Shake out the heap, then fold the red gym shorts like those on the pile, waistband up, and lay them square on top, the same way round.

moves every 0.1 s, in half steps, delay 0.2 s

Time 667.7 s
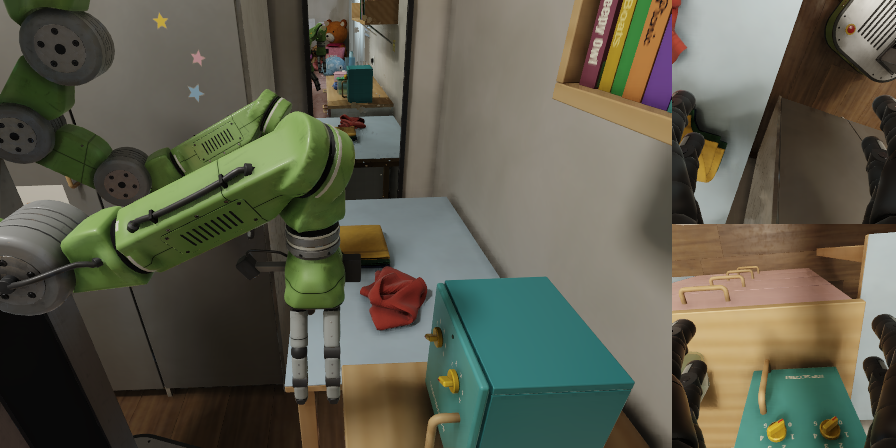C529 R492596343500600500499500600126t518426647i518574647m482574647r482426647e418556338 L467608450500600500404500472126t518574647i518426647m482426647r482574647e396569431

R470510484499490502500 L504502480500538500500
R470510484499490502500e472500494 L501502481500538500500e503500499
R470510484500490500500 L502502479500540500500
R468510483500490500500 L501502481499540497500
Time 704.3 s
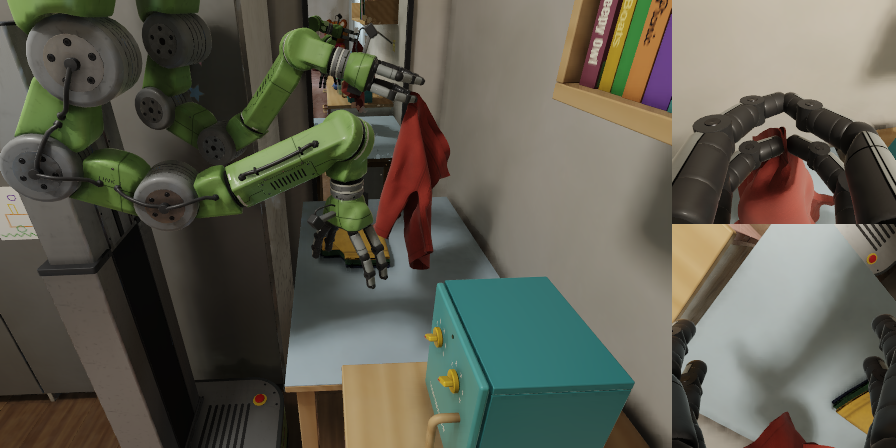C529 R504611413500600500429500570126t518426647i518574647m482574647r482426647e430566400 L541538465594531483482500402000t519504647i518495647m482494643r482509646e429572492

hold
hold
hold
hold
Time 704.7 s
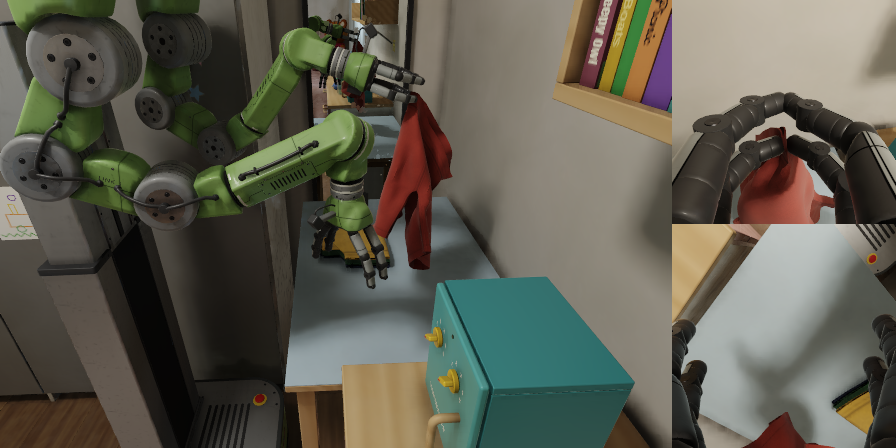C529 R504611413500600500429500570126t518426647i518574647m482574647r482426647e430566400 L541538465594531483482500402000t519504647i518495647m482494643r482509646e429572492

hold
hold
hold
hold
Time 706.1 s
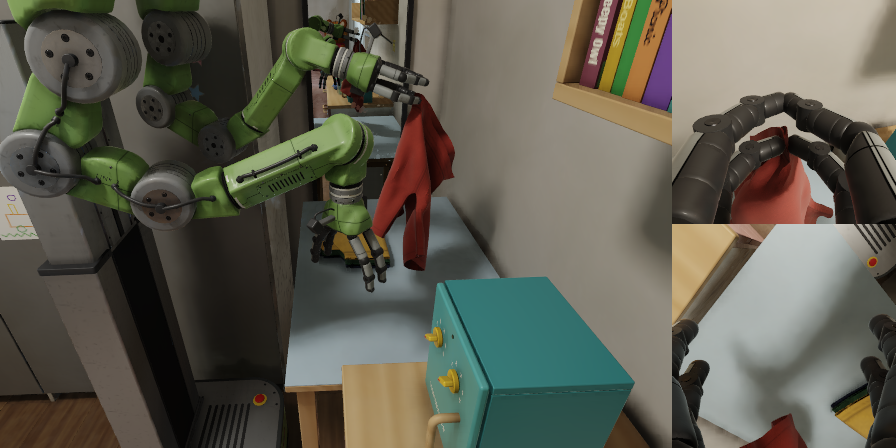C529 R503613410500600500426500567119t518433647i518567647m482567647r482433647e427567400 L544538458593531479478500402000t519504647i518495647m482494643r482509646e432569489

R488530468500490500500t500505500i500489500m500489500r500511500e492508497 L516500433500510500500e531494476
R487526470500490498500t500505500i500489500m500489500r500511500e486512496 L513500439500510500500e518496486
R487526470498490500500t500506500i500489500m500489500r500511500e490506497 L513498445500508500500e525492477
R487522472498490500500t500507500i500489500m500489500r500511500e488510497 L510502449500506502500e514494488
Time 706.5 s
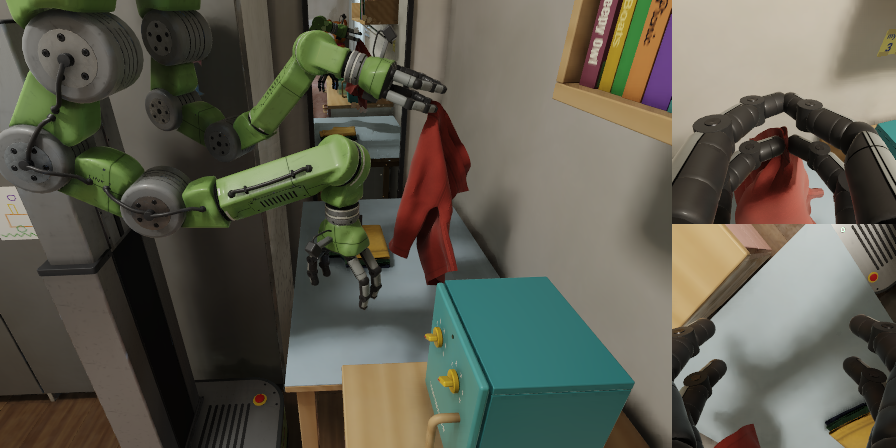C529 R501620403500600501421499561095t518443647i518553647m482553647r482447647e424569398 L549538443591531473472500404000t519504647i518495647m482494643r482509646e437567484

R491520477498492500500t500508500i500490500m500490500r500510500e494504499 L508502453500506502500e521492480
R490518479500494500500t500509500i500496500m500496500r500504500 L505504456500506502500
R492514483500494500500t500509500i500496500m500496500r500504500 L505500460500506502500r500457466
R493510489t500509500 L504504464502504502500
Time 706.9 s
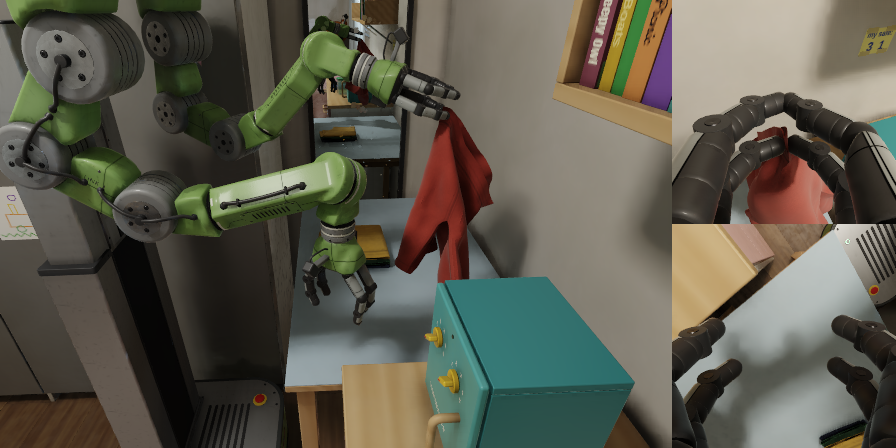C529 R499624397500600500417500556073t518451647i518541647m482541647r482459647e422570398 L551539432589533469467500405000t519504647i518495647m482494643r482509646e441565480

R497506494500496498500t500505499i500486498m500486498r500514498 L504504470502504502500
R496502498t500501500i500499500m500499500r500501500 L501506474
Rt500501500 L499504478500502502500
L498506484500502502500
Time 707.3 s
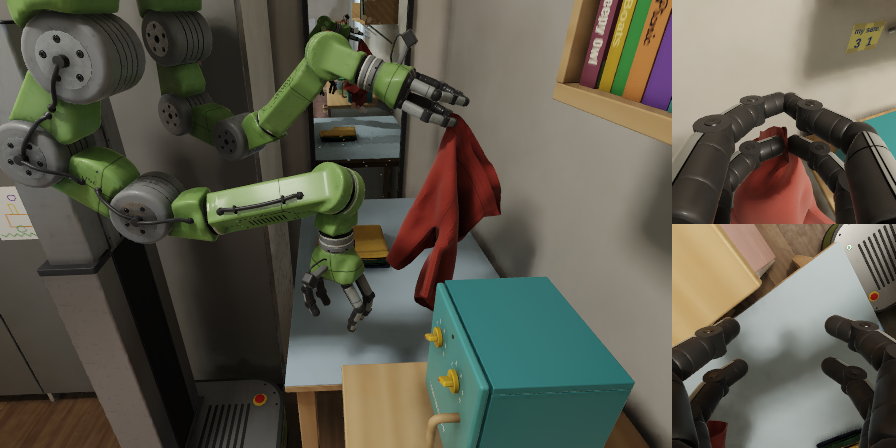C529 R499627395500600501415500553056t518461647i518533646m482533646r482467646e421570398 L553541425588535467465500406000t519504647i518495647m482494643r482509646e444564477

L499504488502502502500
L499506492502502502500
L497508496502502504500
L494514501502500504500
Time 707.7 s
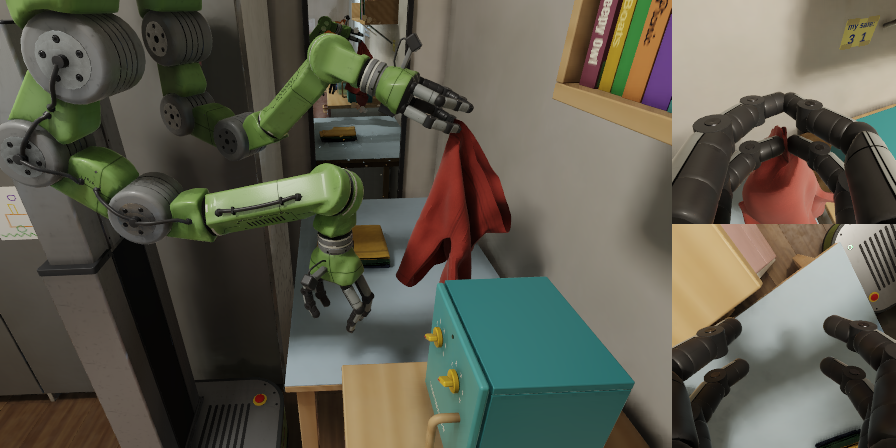C529 R498627395500600501415500553060t518461647i518538647m482538647r482462647e421570398 L553542421587536466464500407000t519504647i518495647m482494643r482509646e445563476

L491518505502498504500
L487526508501496506500
L482534514503494508500
L478540517503494510500
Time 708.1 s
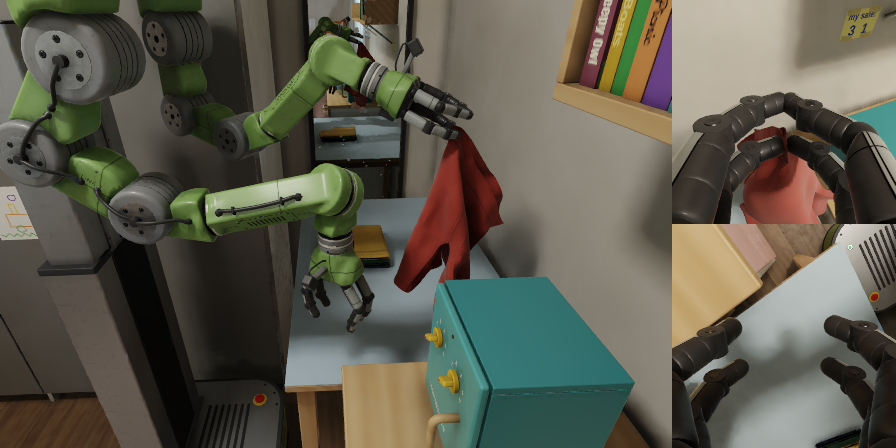C529 R498627395500600501415500553060t518461647i518538647m482538647r482462647e421570398 L552546421586539467464500407000t519504647i518495647m482494643r482509646e444564476

L476544519503492510500
L477542519505492511500
L476544519505492511500
L475544521505492513500
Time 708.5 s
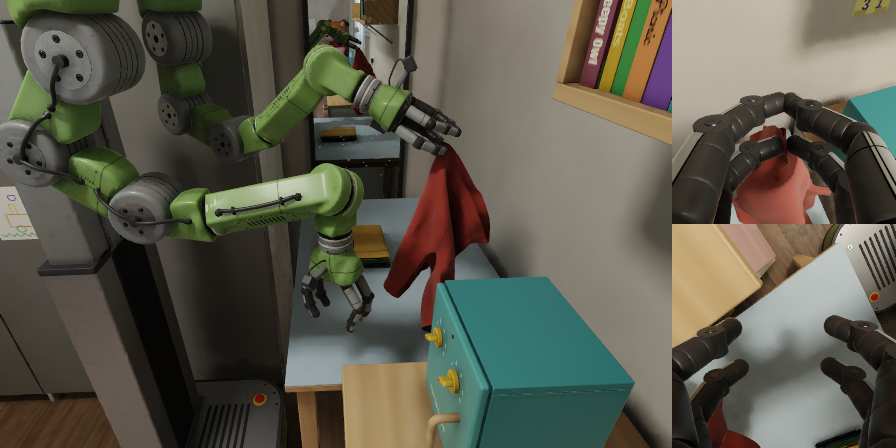C529 R498627395500600501415500553060t518461647i518538647m482538647r482462647e421570398 L548555424584546472469500405000t519504647i518495647m482494643r482509646e440567478

L475546521504490515500
L477546523504488515500
L475550525504488515500
L474552529504488517500
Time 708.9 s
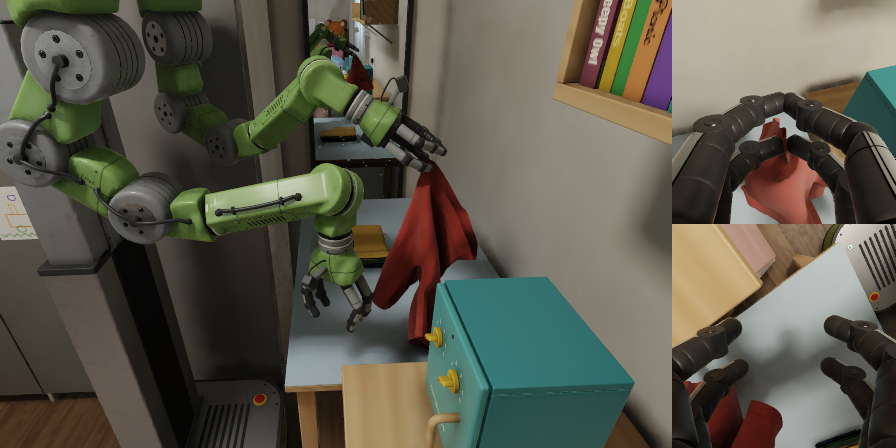C529 R498627395500600501415500553060t518461647i518538647m482538647r482462647e421570398 L544564428581554479475500403000t519504647i518495647m482494643r482509646e436568479

L472554531504486519500
L472556531502486518500
L472558533502484518500
L472556535504484521500
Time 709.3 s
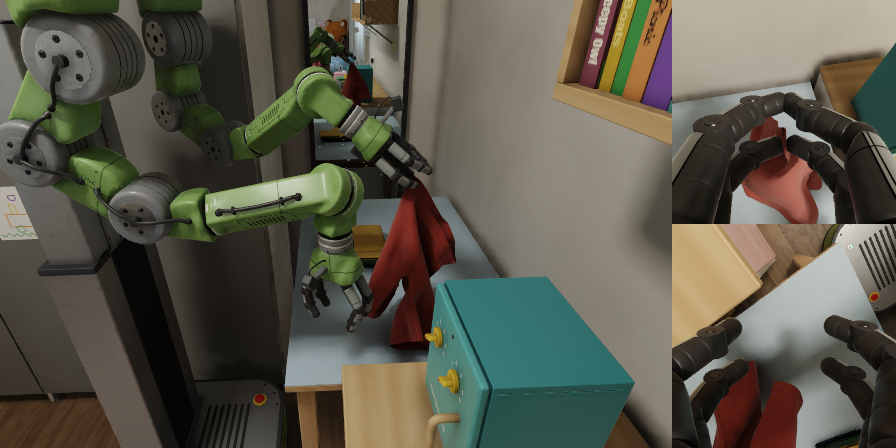C529 R498627395500600501415500553060t518461647i518538647m482538647r482462647e421570398 L539576434576564488484500401000t519504647i518495647m482494643r482509646e433570482

L470558535504484521500
L470556535502482520500
L472556535500482520500r500457467
L472556535500482520500
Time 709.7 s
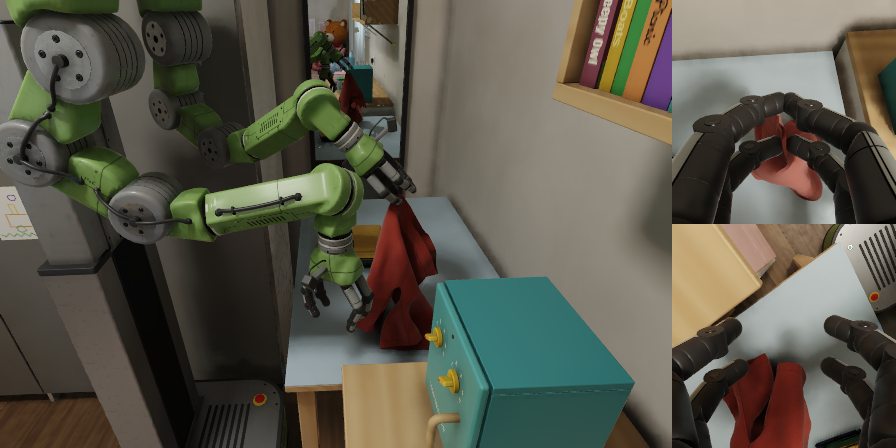C529 R498627395500600501415500553060t518461647i518538647m482538647r482462647e421570398 L533588441567574496495500400000t519504647i518495647m482494643r482509646e431571483

L472556535500482518500
L470554535500482518500
L470552535500482518500
L472548533498482516500
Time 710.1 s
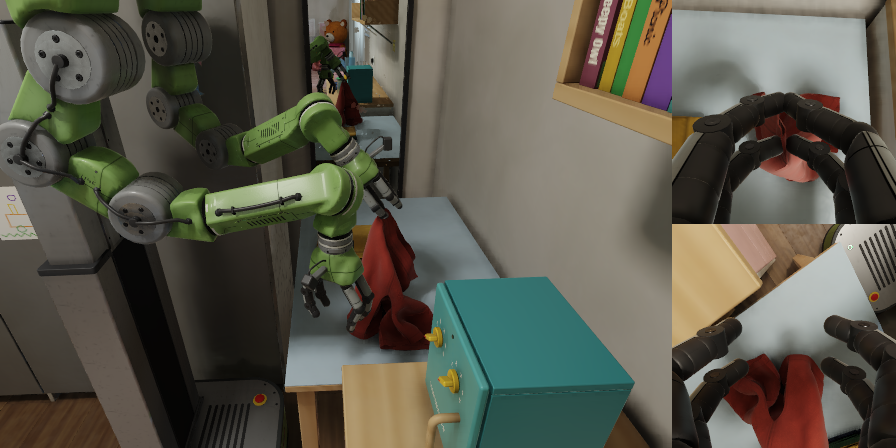C529 R498627395500600501415500553060t518461647i518538647m482538647r482462647e421570398 L527600449557582504508499400000t519504647i518495647m482494643r482509646e429573486

L472548533498482516500
L472544531498482514500
L474542529498482514500
L474542529496482514500
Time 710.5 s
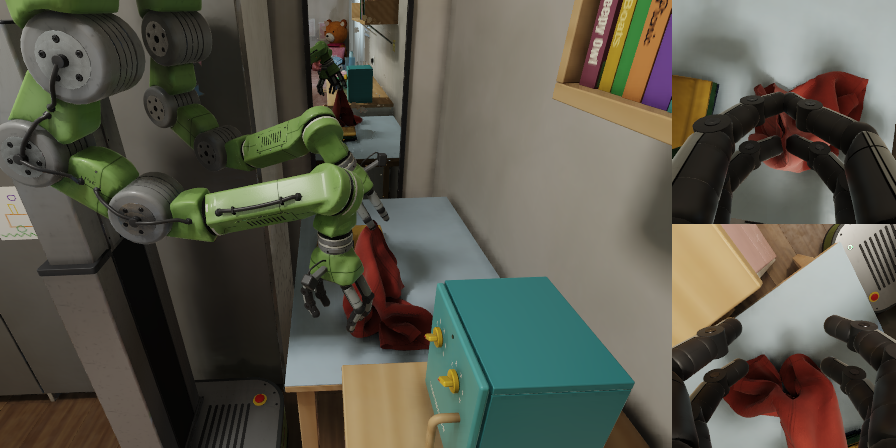C529 R498627395500600501415500553060t518461647i518538647m482538647r482462647e421570398 L521611455546588509520500402000t519504647i518495647m482493644r482509646e427574487

L474542529496482514500
L474542529497482512500
L472542529497482512500
L472540529495482511500
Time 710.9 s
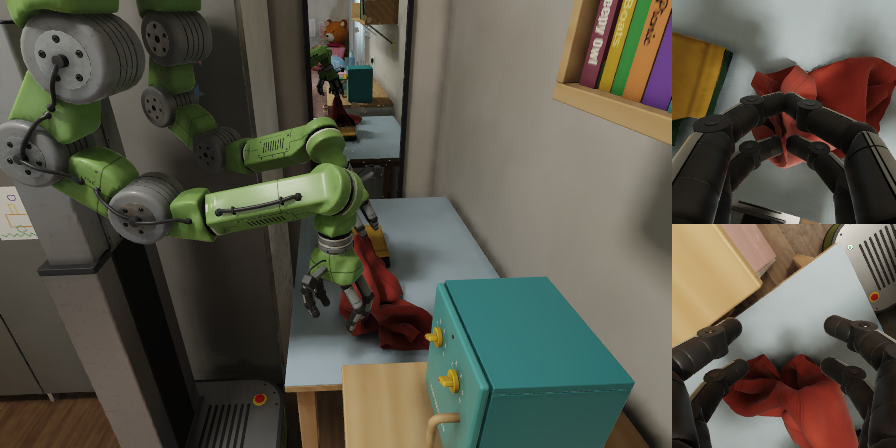C529 R498627395500600501415500553060t518461647i518538647m482538647r482462647e421570398 L516620461536592513533500405000t519504647i518495647m482493644r482509646e426576489

L474538529495482511500
L474538529495480509500
L472540529495480509500
L473538527495480509500
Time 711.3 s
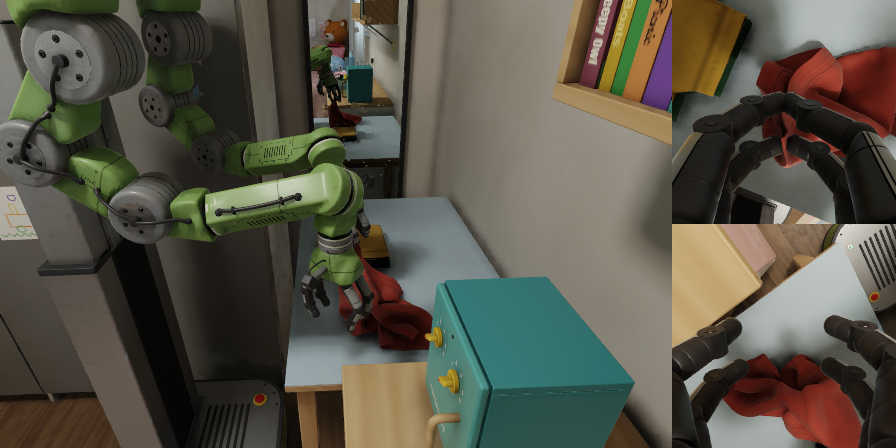C529 R498627395500600500415500553060t518461647i518538647m482538647r482462647e421570398 L511628467527595513544500410000t519504647i518495647m482493644r482509646e423577491

L475536527495480509500
L475536527495480509500
L475534527493480509500
L473534527493480507500
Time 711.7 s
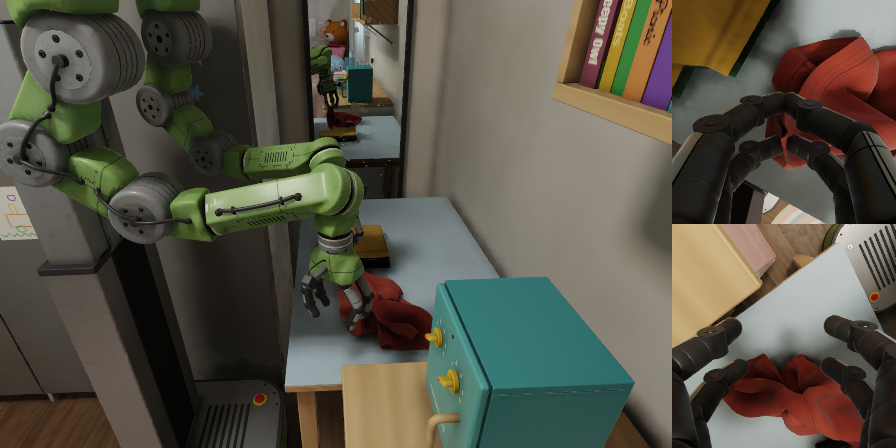C529 R498627395500600500415500553060t518461647i518538647m482538647r482462647e421570398 L505637473518598513558500419000t519504647i518495647m482493644r482509646e421579493

L473534527493478507500
L473532527495478507500
L473532527495478507500
L475530525493478505500
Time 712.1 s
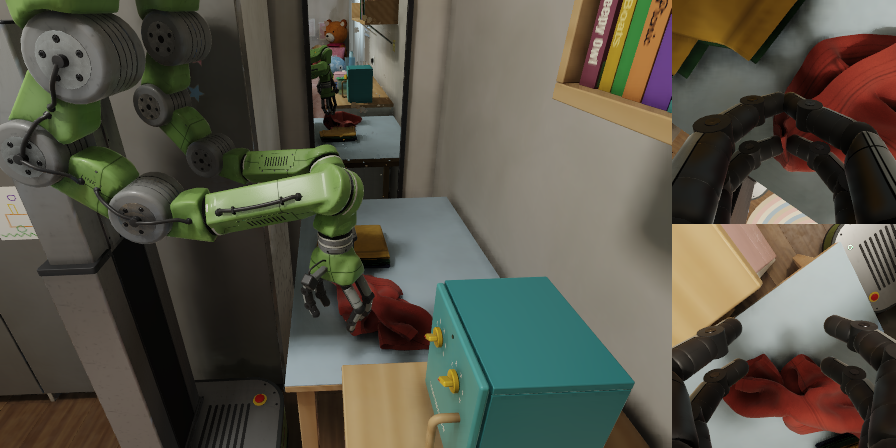C529 R498627395500600500415500553060t518461647i518538647m482538647r482462647e421570398 L500644478511599510568500427000t519504647i518495647m482493644r482509646e419581494

L475530525493478505500
L475528525496478503500
L475526523496480503500
L482516514496488503500
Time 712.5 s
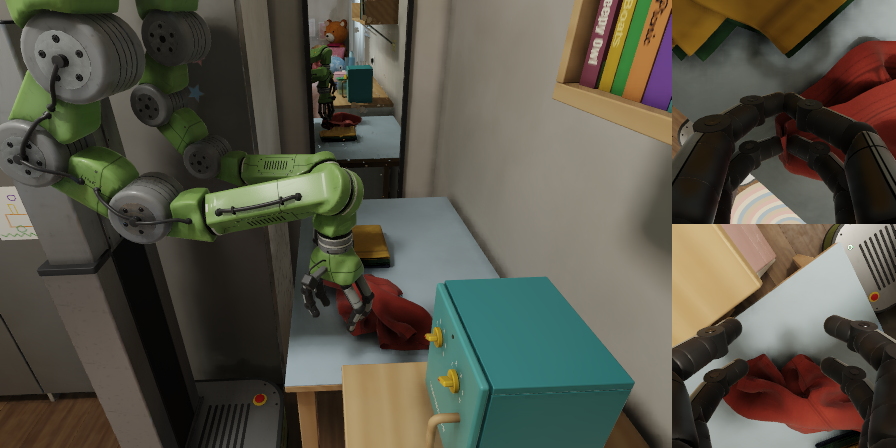C529 R498627395500600500415500553060t518461647i518538647m482538647r482462647e421570398 L495650483506600507579500439000t519504647i518495647m482493644r482509646e416583496

L491506505498494502500
hold
hold
hold
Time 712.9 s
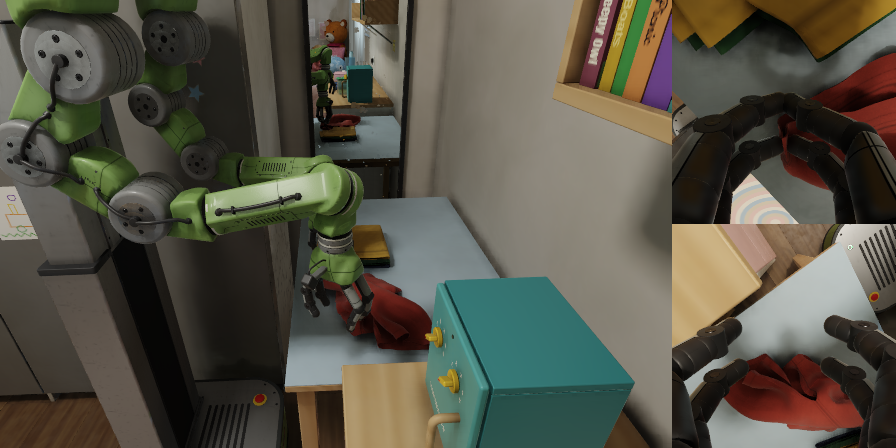C529 R498627395500600500415500553060t518461647i518538647m482538647r482462647e421570398 L492653485504600506584500445000t519504647i518495647m482493644r482509646e414583496

hold
hold
R496498502
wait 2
R498498500
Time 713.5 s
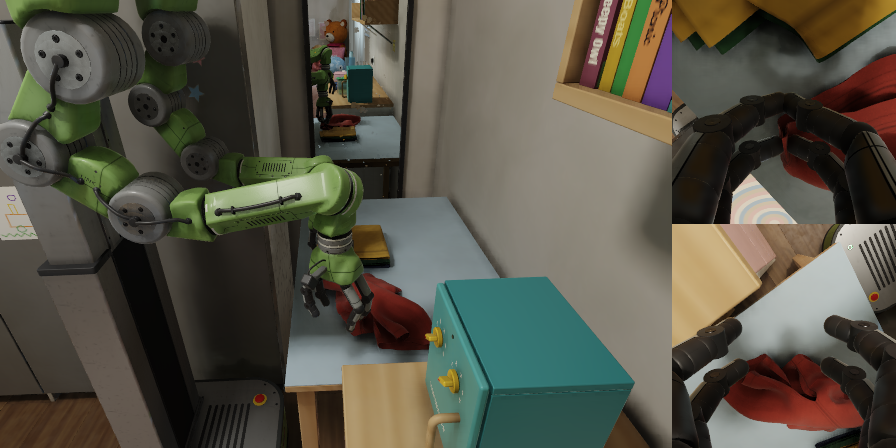C529 R498627395500600500415500553060t518461647i518538647m482538647r482462647e421570398 L492653485504600506584500445000t519504647i518495647m482494643r482509646e414583496

hold
R501500506t500506500i500494500m500494500r500506500
R508504519500502500500t500511500i500489500m500489500r500511500
R514508534502504498500t500502499i500498499m500498499r500502499
R519510543t500511497i500484496m500484496r500516496
R524512549504504497500t500503500i500497500m500497500r500503500
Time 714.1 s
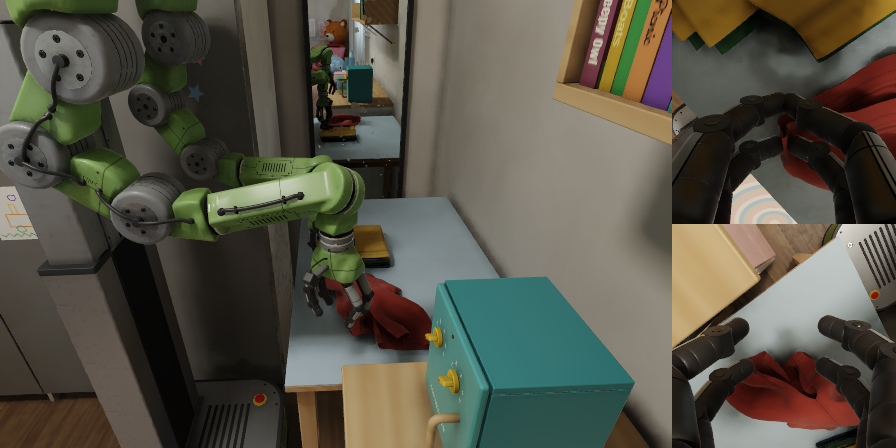C529 R500627398500600501416500554046t518469647i518531647m482531647r482469647e423571398 L492653485504600506584500445000t519504647i518495647m482494643r482509646e414583496

R527514558504504497500t500504501i500496501m500496501r500504501
R529516564504506497500t500505500i500492499m500492499r500508499
R532518568504506497500t500517494i500475491m500475491r500525491
R535520575507506495500t500500501i500502500m500502500r500498500
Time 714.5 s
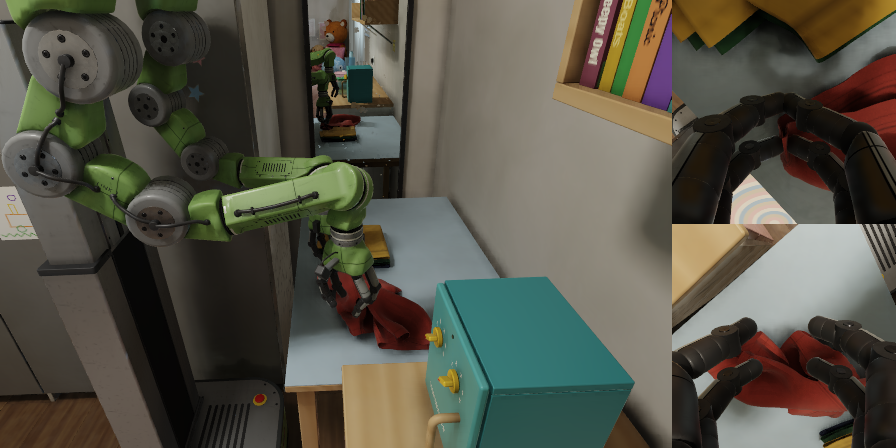C529 R506631410502600503418500557034t518474646i518524646m482524646r482476646e428573399 L492653485504600506584500445000t519504647i518495647m482494643r482509646e414583496

R537520577507506495500t500494502
R537520579507506495500
R539520581507506493500
R539522581507506493500
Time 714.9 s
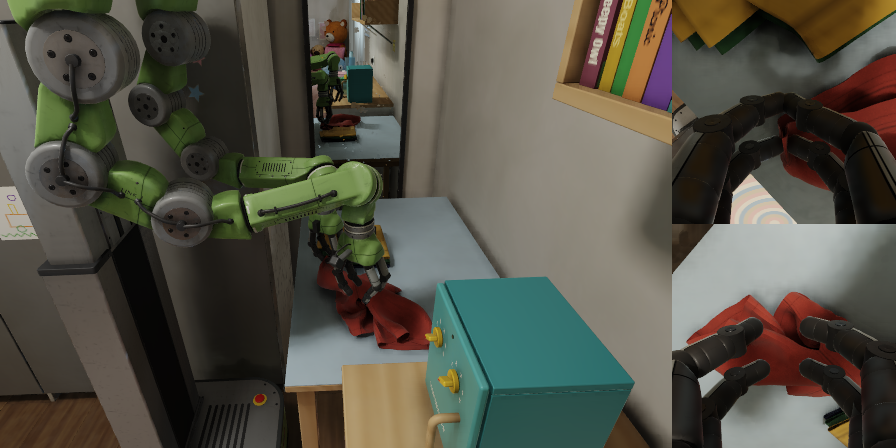C529 R514635425505600506420500560033t518475647i518524646m482524646r482476646e436575403 L492653485504600506584500445000t519504647i518495647m482494643r482509646e414583496

R539520581507508493500
R539520579507508495500
R537520575507506495500
R534518571507506495500
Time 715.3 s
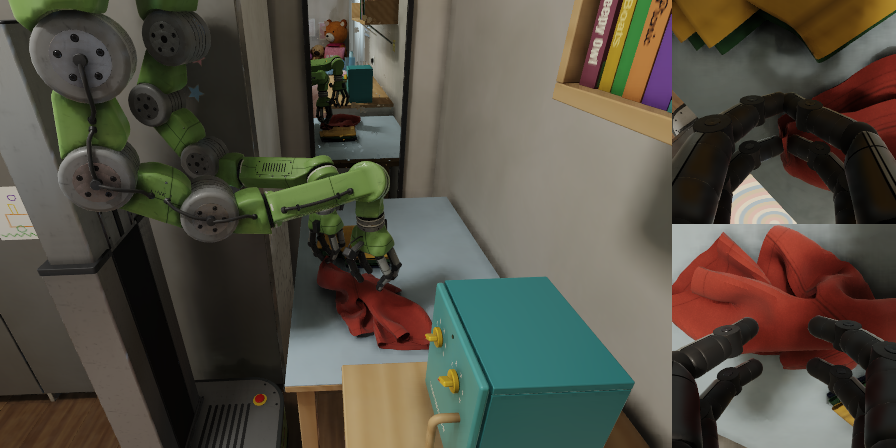C529 R522640442508599509423500564036t518474647i518526646m482526646r482474646e444576409 L492653485504600506584500445000t519504647i518495647m482494643r482509646e414583496

R530516566507506495500
R529514560507504495500 L498498500
R526514553505504495500
R521512545505504495500
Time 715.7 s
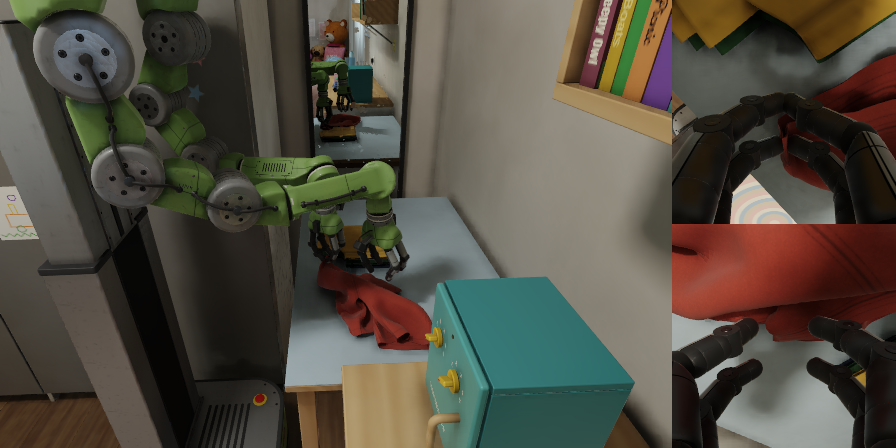C529 R529644456511599513426500567036t518474647i518526646m482526646r482474646e452575416 L492653486504600506584500445000t519504647i518495647m482494643r482509646e414583496

R518510536
R511506526502502496500
hold
hold
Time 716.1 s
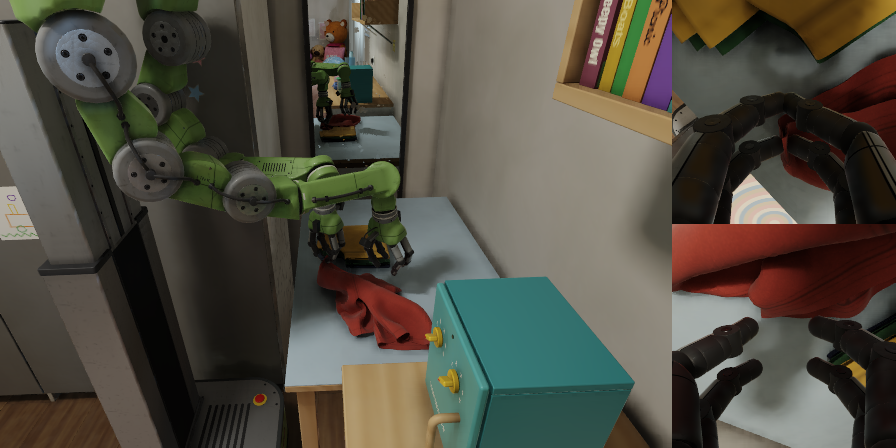C529 R533646465514598514427500569036t518474647i518526646m482526646r482474646e457573420 L492653486504600506584500445000t519504647i518495647m482494643r482509646e414583496

R498498498
hold
R500498498
hold
R500496500e502504500 L498498500e500504500
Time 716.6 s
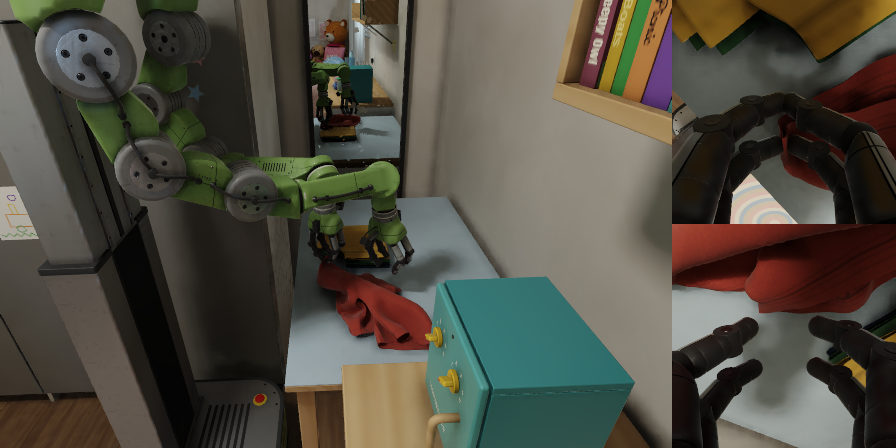C529 R533646465514598514428500569036t518474647i518526646m482526646r482474646e457573420 L492653486504600506584500445000t519504647i518495647m482494643r482509646e414583496

R498496500e500512500 Le500512500
Re498522498 L498496500e498520502
Re500526500 Le500524500
Re502524500 Le500522500
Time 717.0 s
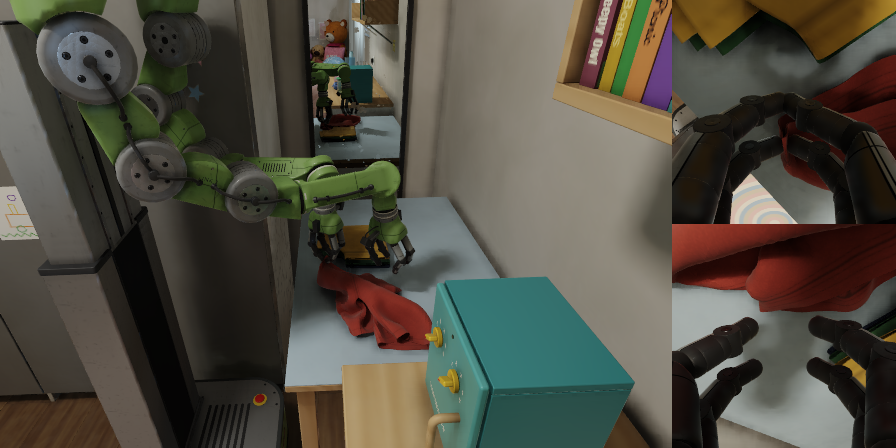C529 R533646465514598514427500569036t518474647i518526646m482526646r482474646e456576420 L492653486504600506584500445000t519504647i518495647m482494643r482509646e414585496

Re502518500 Le502518500
Re502514500 Le504514498
Re502512500 Le504512498
Re502510500 Le504510498
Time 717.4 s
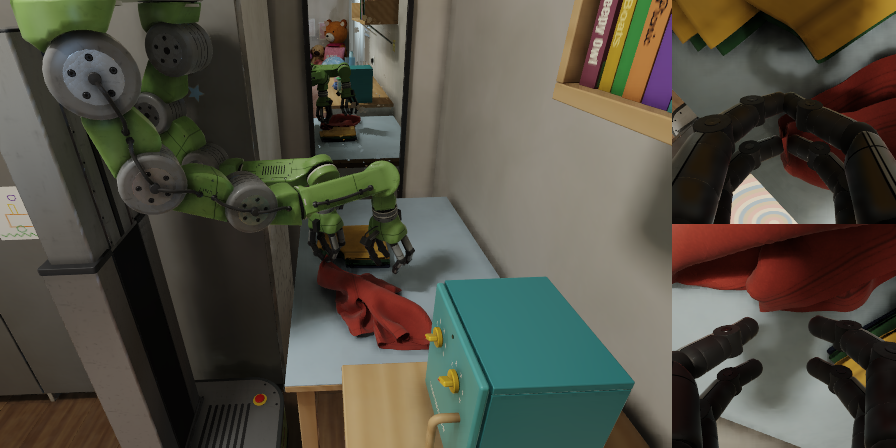C529 R533646465514598514427501569036t518474647i518526646m482526646r482474646e456580420 L492653486504600505584500445000t519504647i518495647m482494643r482509646e414589496

Re502508500 Le502508498
Re504506500 Le502506498
Re504504500 Le502506498
Re504504500 Le502504498
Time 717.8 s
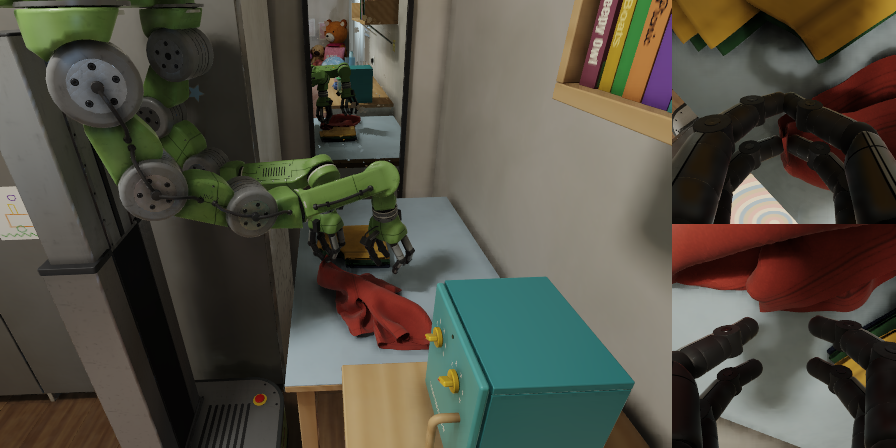C529 R533646465514598514428500569036t518474647i518526646m482526646r482474646e456582420 L492653486504600506584500445000t519504647i518495647m482494643r482509646e414591496

Re502504500 Le502504498
Re502510500 Le502512500
Re502516500
hold
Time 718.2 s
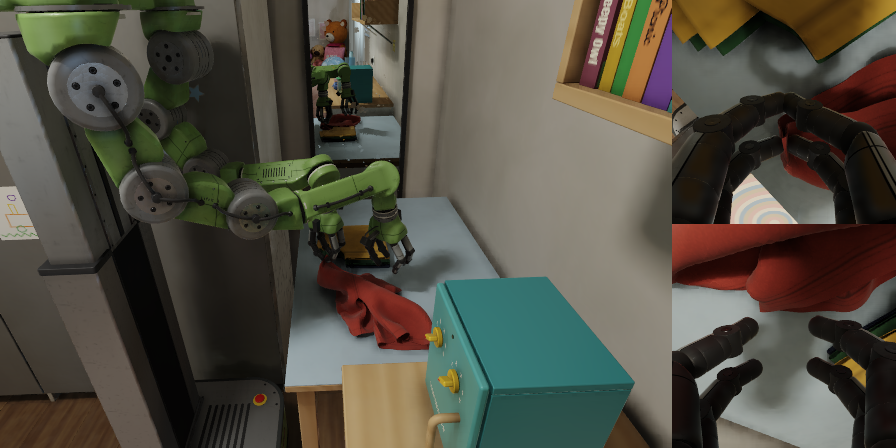C529 R533646465514598514427500569036t518474647i518526646m482526646r482474646e456583420 L492653486504600506584500445000t519504647i518495647m482494643r482509646e414592496

hold
hold
hold
hold
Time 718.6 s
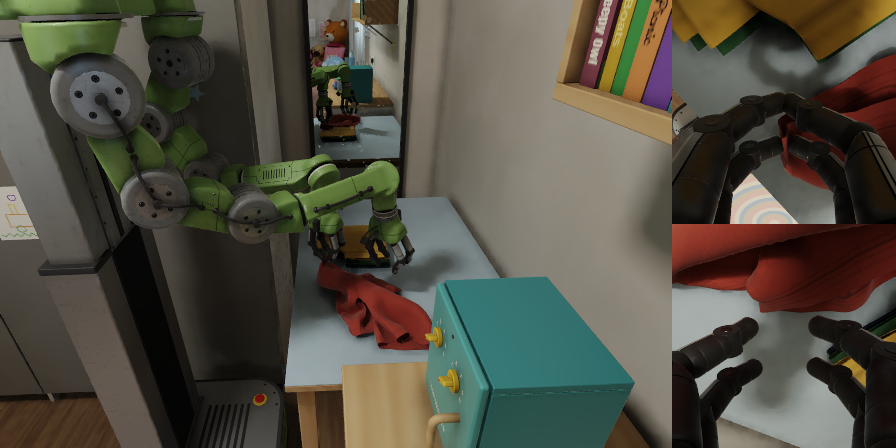C529 R533646465514598514427500569036t518474647i518526646m482526646r482474646e456585420 L492653486504600506584500445000t519504647i518495647m482494643r482509646e414594496

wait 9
R502500498500488504500t500499500i500501500m500501500r500499500
R506504499497476506500
R508506499497470508500
R508508499497470508500
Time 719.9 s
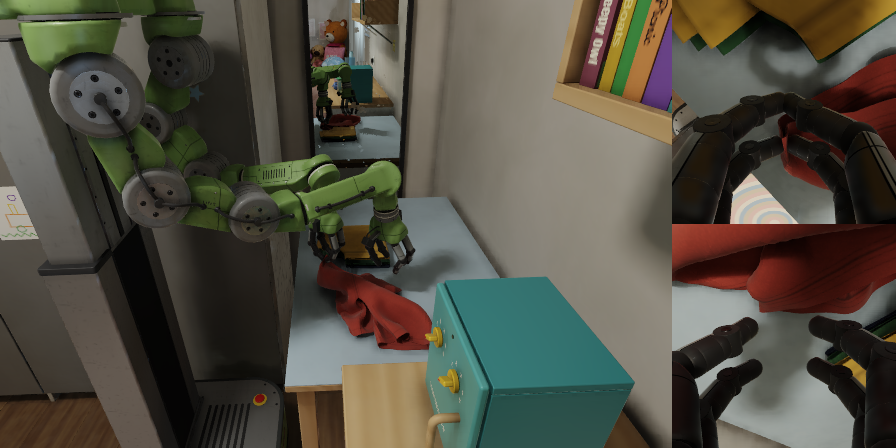C529 R534646465511598515422499563037t518473647i518527646m482527646r482473646e458583420 L492653486504600506584500445000t519504647i518495647m482494643r482509646e414594496

R508506497497470508500
R506510497495470507500
R506512497495472505500
R504512498497474506500
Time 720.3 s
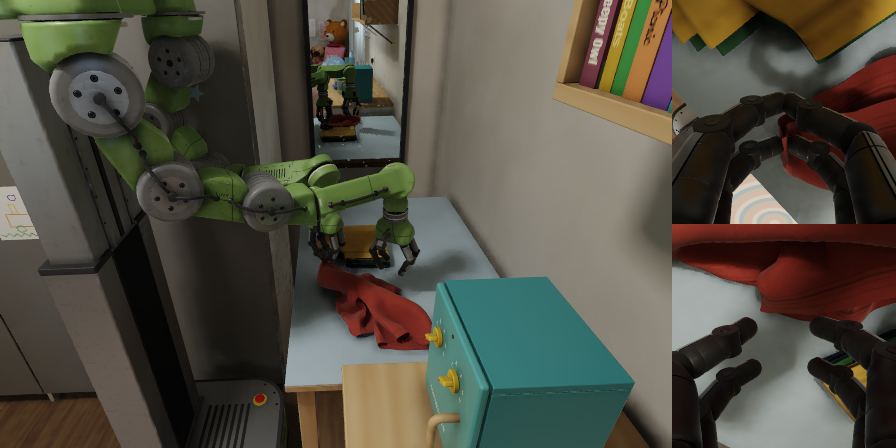C529 R536648465502599513411496545038t518473647i518527646m482527646r482473646e465579423 L492653486504600506584500445000t519504647i518495647m482494643r482509646e414594496

R504514498498478504500
R504514498498482504500
R500514498498486502500
R500514498500490500500
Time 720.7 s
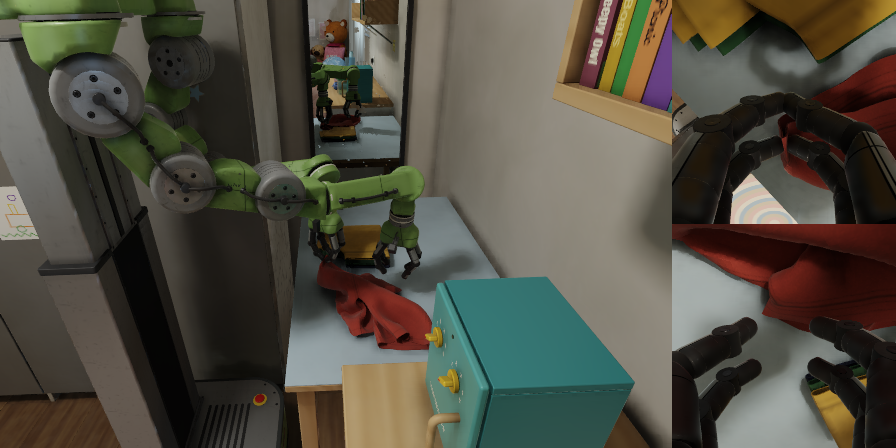C529 R537652464496599511404493529038t518473647i518527646m482527646r482473646e470575425 L492653486504600506584500445000t519504647i518495647m482494643r482509646e414594496

R498516500500494500500
R498518500500496500500
R498518500500496500500
R498520498500496498500
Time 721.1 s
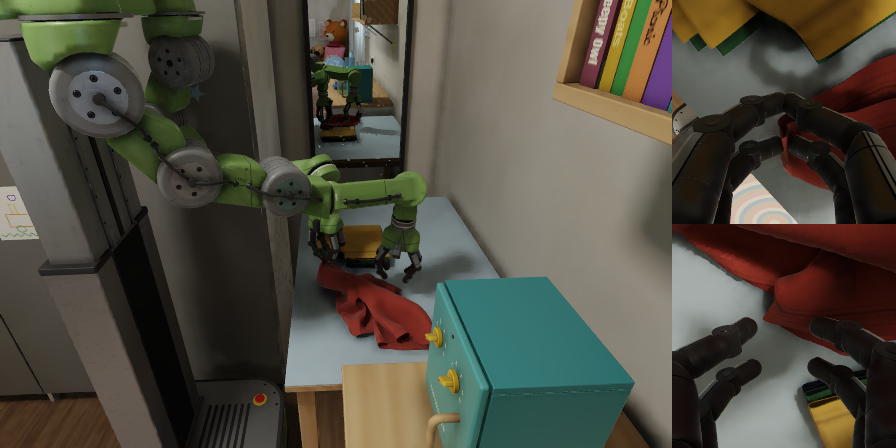C529 R537655464495599510403493525038t518473647i518527646m482527646r482473646e472574426 L492653486504600506584500445000t519504647i518495647m482494643r482509646e414593496

R498518498
R496518498
R498510500
hold
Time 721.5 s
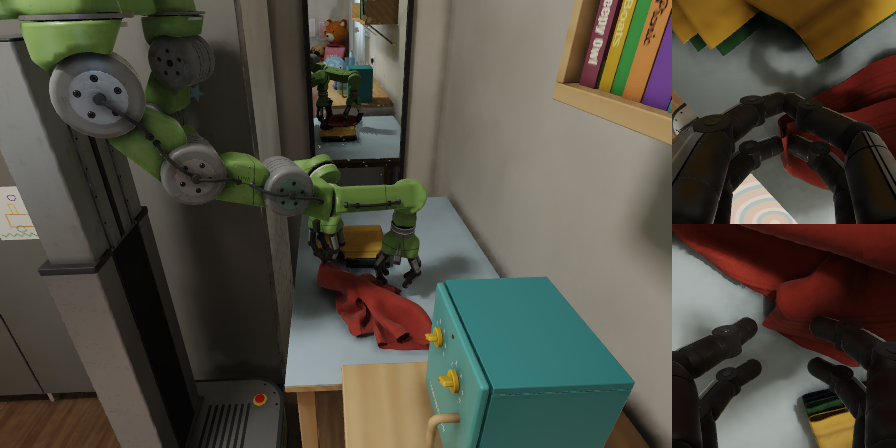C529 R537659464495599510403493523038t518473647i518527646m482527646r482473646e473574426 L492653486504600506584500445000t519504647i518495647m482494643r482509646e414594496

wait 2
R498500498
R498506498
R498508498
R498508500500498500500
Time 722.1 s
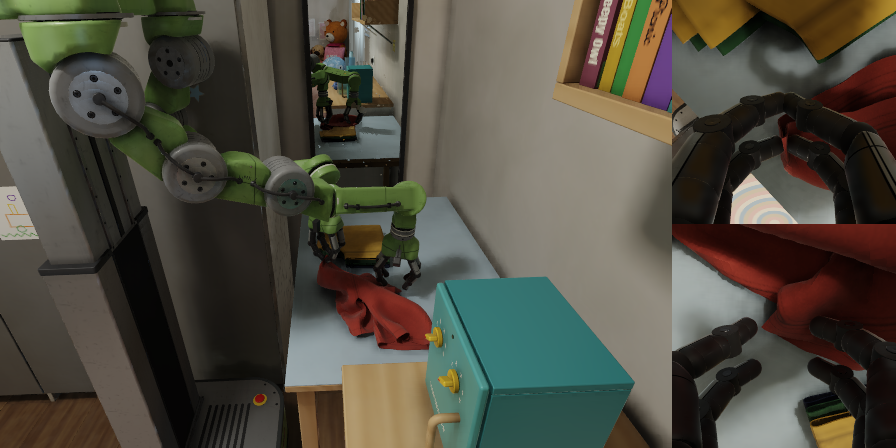C529 R537660464496599510403493523038t518473647i518527646m482527646r482473646e474574426 L492653486504600506584500445000t519504647i518495647m482494643r482509646e414594496

R498508500
R498508500
R498508498
R498508498
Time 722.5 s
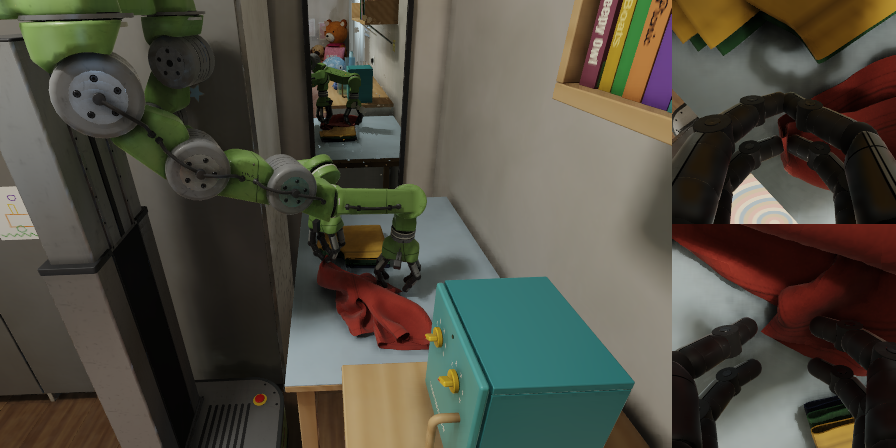C529 R537663464495599510403493522038t518473647i518527646m482527646r482473646e475573427 L492653486504600506584500445000t519504647i518495647m482494643r482509646e414594496

R496510498
R498508500
R498508500500500500500
R498508498
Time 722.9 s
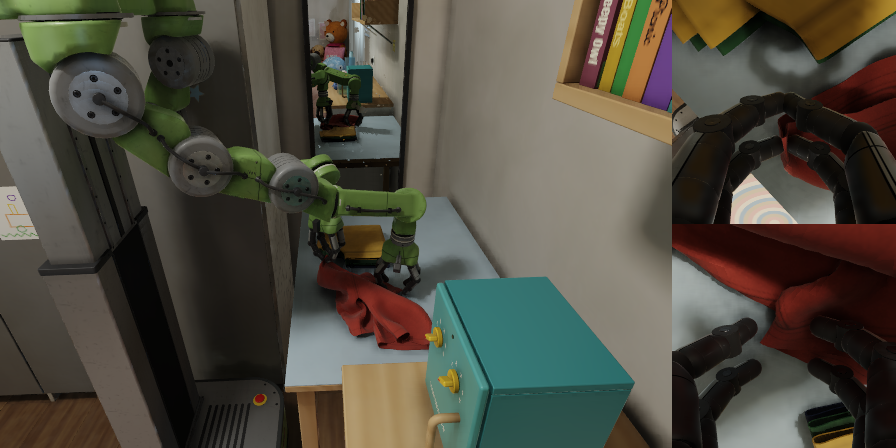C529 R537665464495599510403493522038t518473647i518527646m482527646r482473646e476573427 L492653486504600506584500445000t519504647i518495647m482494643r482509646e414594496

R498508498
R496498498
hold
hold
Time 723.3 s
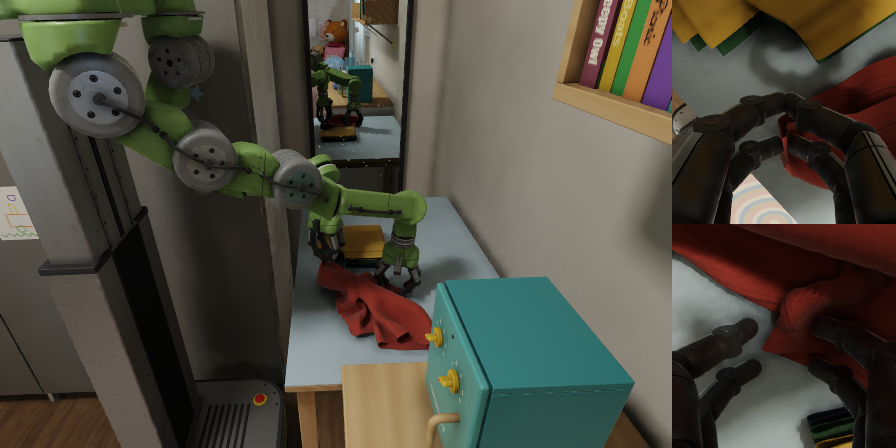C529 R538666465495599510403493522038t519474646i518528646m482527646r482473646e477571428 L492653486504600506584500445000t519504647i518495647m482494643r482509646e414593496

R498498500i500498500
hold
Ri500498501
R498498498
